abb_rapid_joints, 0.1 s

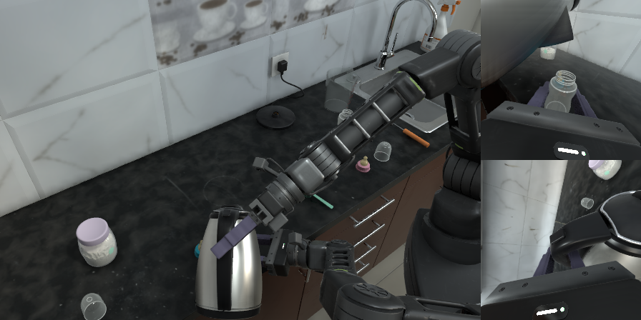R joints -44 24 -21 112 124 13 101, 613 107 266, 67 60 -44, 2 -61 -79, 30. L joints 8 70 33 118 11 -81 128, 605 -56 50, 95 -15 -26, -15 -99 0, 51. Torso joints 581. Camera 511 549 898, 11 -74 -66, -99 -15 1
T_ROB_R: MoveAbsJ [-43.5,24.4,-20.9,112.1,124.2,13.2,100.7], vmax, fine, tool0;
T_ROB_R: g_MoveTo 30.4;
T_ROB_L: MoveAbsJ [7.6,70.3,33.2,117.9,10.5,-81.0,128.0], vmax, fine, tool0;
T_ROB_L: g_MoveTo 51.1;
Set_torso [580.8];

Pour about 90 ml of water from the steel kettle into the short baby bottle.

T_ROB_R: MoveAbsJ [-49.1,26.0,-26.2,114.2,132.8,16.0,94.8], vmax, fine, tool0;
T_ROB_R: g_MoveTo 0.3;
T_ROB_L: MoveAbsJ [7.6,70.4,33.1,117.9,10.5,-81.0,128.1], vmax, fine, tool0;
T_ROB_L: g_MoveTo 41.3;
